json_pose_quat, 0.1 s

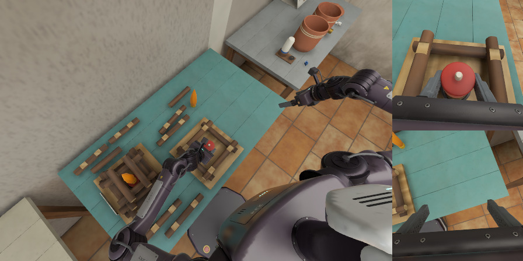R 360 -481 266, 43 5 -90, 3 -100 -4, 110. L 412 -81 81, 19 -70 -69, -96 -27 0, 56. Base. Camera 231 167 964, 30 -25 -92, -54 -84 5
{"right": {"position": [0.360, -0.481, 0.266], "rotation": [0.024, -0.975, -0.011, -0.221], "gripper": 0.110}, "left": {"position": [0.412, -0.081, 0.081], "rotation": [0.238, 0.732, -0.557, 0.312], "gripper": 0.056}, "base": [0.000, 0.000, 0.000]}

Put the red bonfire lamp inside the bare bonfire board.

{"left": {"position": [0.412, -0.082, 0.074], "gripper": 0.046}}
